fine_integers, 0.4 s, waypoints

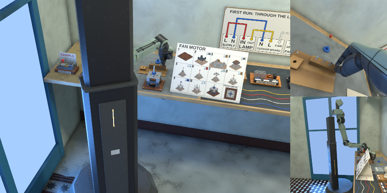R 405 -466 63, 4 -3 -100, 77 -63 5, 0, tips 19 46 148, 22 65 150, 8 52 80, -13 50 71. Base. Camera -1432 219 1183, 78 -24 -58, -28 -96 1
40501,-46625,6287,27966,13212,365,0,1932,4620,14838,2242,6511,14987,839,5187,8008,-1332,4953,7149,0,0,0

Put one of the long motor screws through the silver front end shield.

39865,-46275,11589,27960,13208,361,0,2033,5158,14699,2325,5966,14803,839,5229,7796,-1330,4987,6948,0,2,3
